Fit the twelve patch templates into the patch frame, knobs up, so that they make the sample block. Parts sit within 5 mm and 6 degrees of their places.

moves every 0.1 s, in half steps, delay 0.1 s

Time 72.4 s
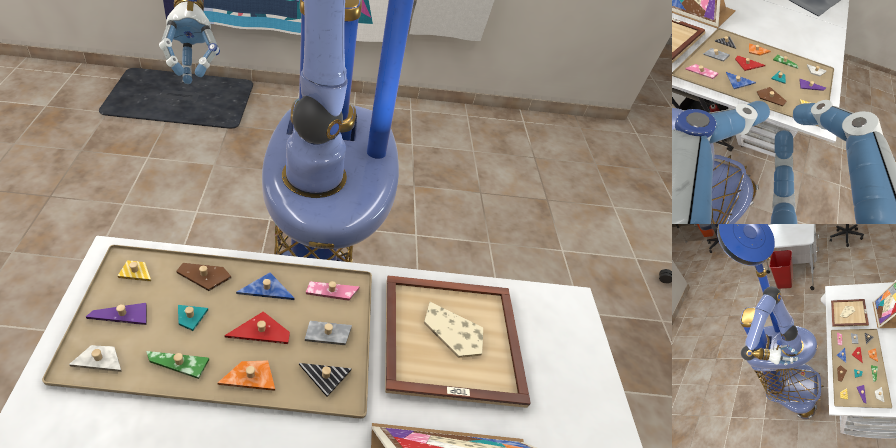C546 R439640486512545411404528501022t500478645i515509644m485509644e503587512

hold
hold
hold
hold
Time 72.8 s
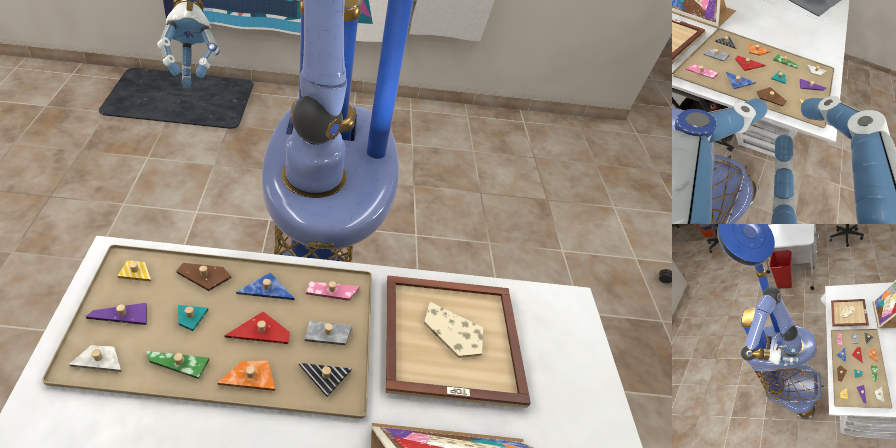C546 R439640487512545411404528501036t500474646i523513647m477513647e503587512

hold
R499502498
R498512488505496502500
R494534464516488505500
R494558439528478510500
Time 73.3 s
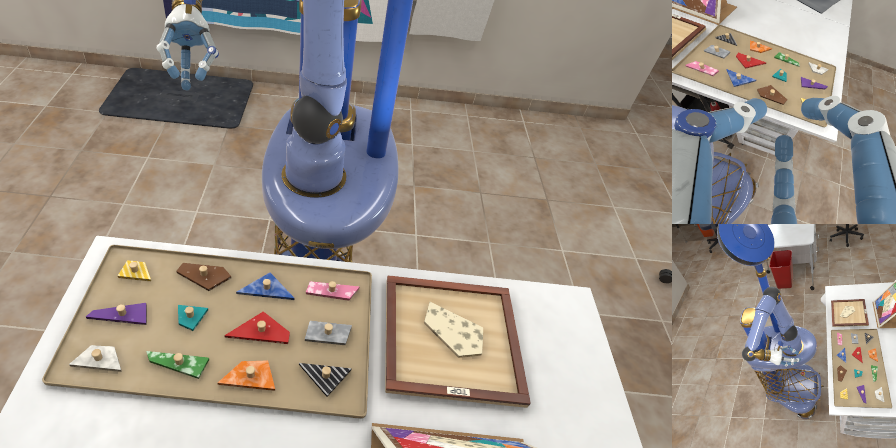C546 R439642485514548413404527500036t500474646i523513647m477513647e503587512

R494580419538466516500
R500598404546456525500
R507608391551446538500
R513608383548434551500
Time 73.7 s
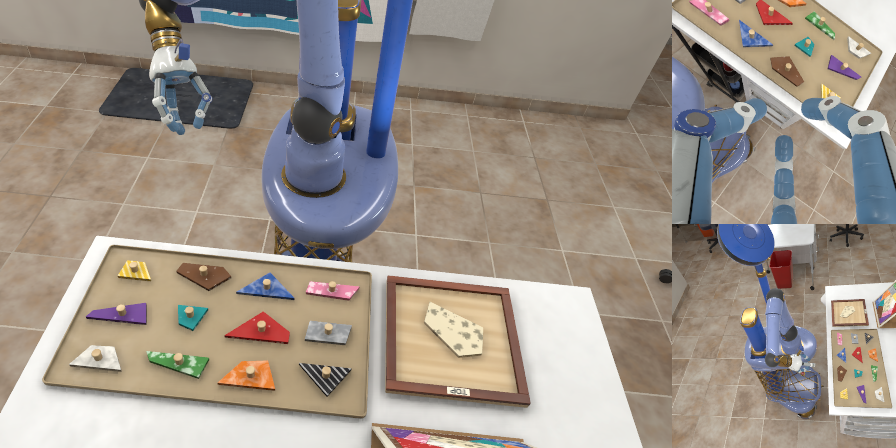C546 R439659469525569432403518483037t500474646i523513647m477513647e499586507

R521604372541424562500
R532592359531414570500
R549572348518408574500
R572552340503406572500
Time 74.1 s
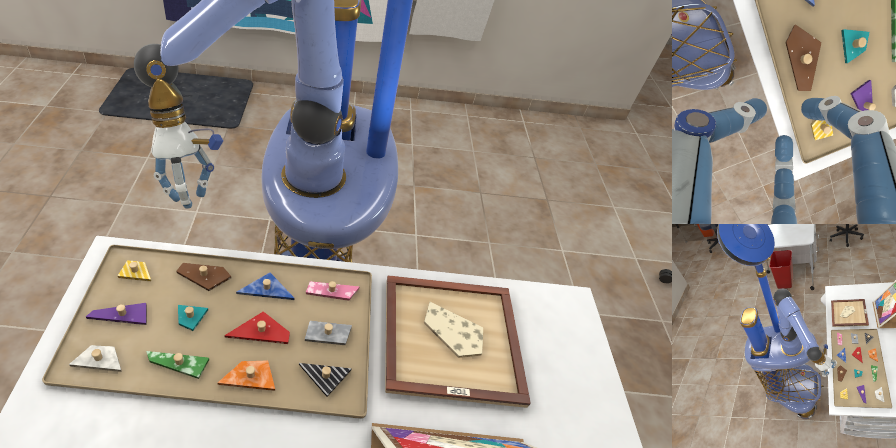C546 R445684439512596474432489427037t500474646i523513647m477513647e497586498

R599536339489404563500
R620522352480410552500
R630512376476420540500
R623504405477434529500
